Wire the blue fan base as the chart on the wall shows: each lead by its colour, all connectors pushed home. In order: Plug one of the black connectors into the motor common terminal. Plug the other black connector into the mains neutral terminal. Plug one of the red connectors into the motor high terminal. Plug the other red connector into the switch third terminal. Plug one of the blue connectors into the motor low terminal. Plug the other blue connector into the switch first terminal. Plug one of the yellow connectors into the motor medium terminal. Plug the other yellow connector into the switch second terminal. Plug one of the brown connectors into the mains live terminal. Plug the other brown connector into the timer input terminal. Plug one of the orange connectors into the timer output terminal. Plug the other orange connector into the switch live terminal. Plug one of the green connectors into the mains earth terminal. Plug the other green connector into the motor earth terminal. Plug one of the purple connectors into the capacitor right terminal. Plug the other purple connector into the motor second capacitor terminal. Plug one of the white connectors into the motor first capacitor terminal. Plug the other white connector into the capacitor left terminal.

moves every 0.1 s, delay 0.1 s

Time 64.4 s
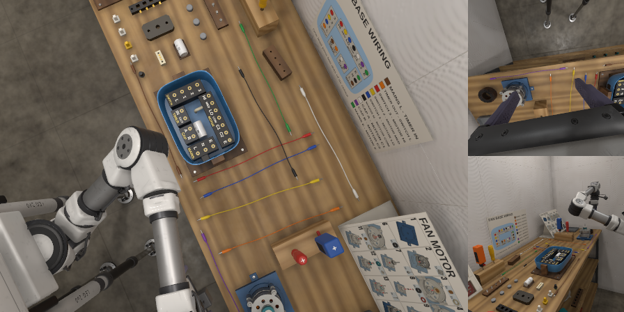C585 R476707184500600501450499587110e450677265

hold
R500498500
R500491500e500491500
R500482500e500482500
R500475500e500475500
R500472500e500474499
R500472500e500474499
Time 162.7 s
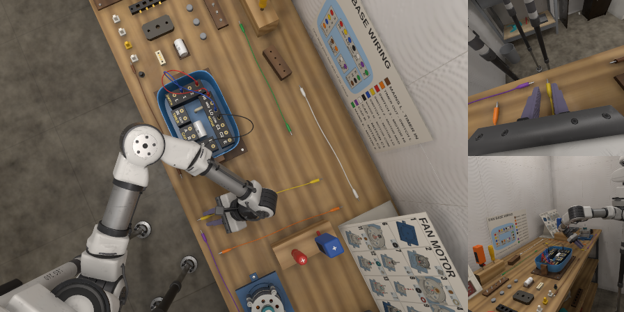C585 R475766221428565476468500595022e447687270

R496508501
R498508500
R498507499
hold
R499502500
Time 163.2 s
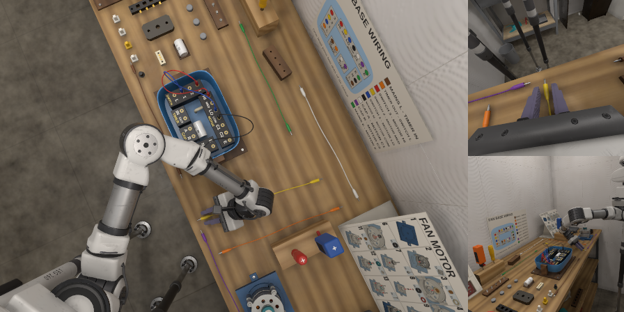C585 R474769221427564476468500595022e447689271

R499502500500500500477
hold
hold
hold
hold
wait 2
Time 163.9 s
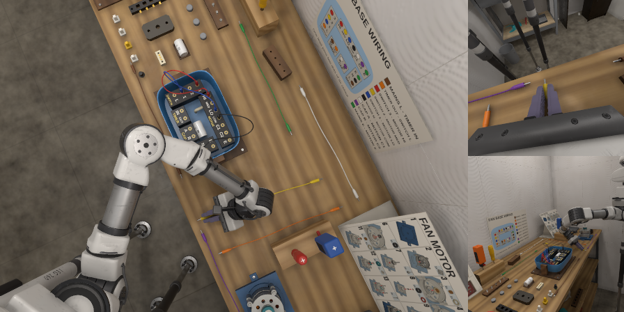C585 R474769221427564476468500595007e447689271

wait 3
R499494500
R500484500500500499500
R501469500502500495500e488473500
R501457501503499490500e478461499
R500448503505499485500
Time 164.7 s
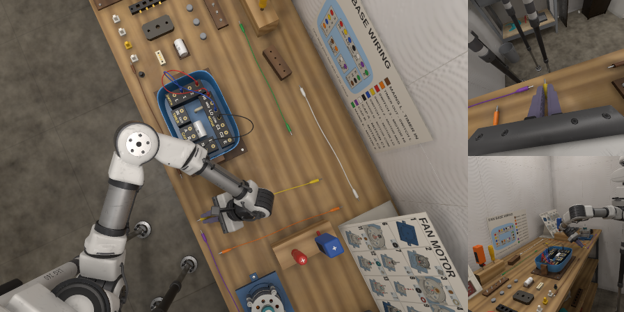C585 R474761222430568477468499595007e445684271

R500446508506498482500
R501449519506498481500e448468496
R502455530506498481500e445484497
R503465543506499481500
R504475551507499481500
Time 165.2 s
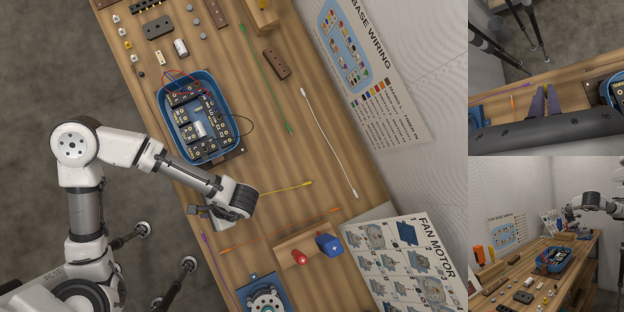C585 R475737230455588484466500594007e422666269

R504483556507498481500
R504487557507498481500
R504488557508498481500e457506491
R504488557508498481500e461506490
R504488556508498481500
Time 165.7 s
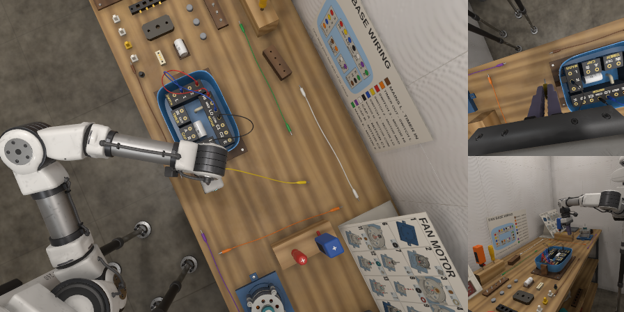C585 R477729257487599495463500593007e397667266

R503488556508499481500
R503489556509499481500
R503489556509498481500e474519493
R504489556508498481500e478520494
R504490556508498481500e481523495
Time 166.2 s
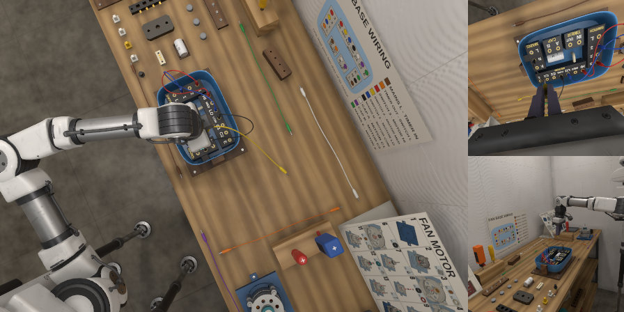C585 R478723285519598508461500592007e381675262

R504500555508498481500e482531496
R503513551509498481500
R502531539509498482500
R501544524509498482500
R501547510507498485500e480549485
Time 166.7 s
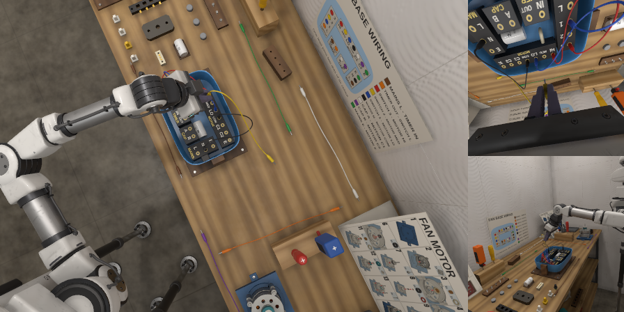C585 R480729309548585522459500591007e372692260

R501542502505499489500
R501531499
R501521498501500498500
R500510499
R500504499
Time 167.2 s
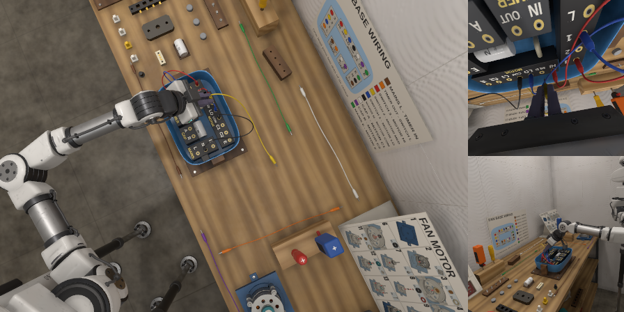C585 R480745310559576528457500590007e366710254

hold
hold
hold
hold
hold
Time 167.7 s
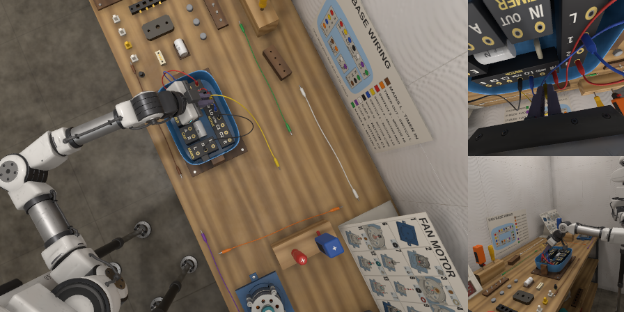C585 R480745310559576528457500590007e366710254

hold
hold
hold
hold
hold
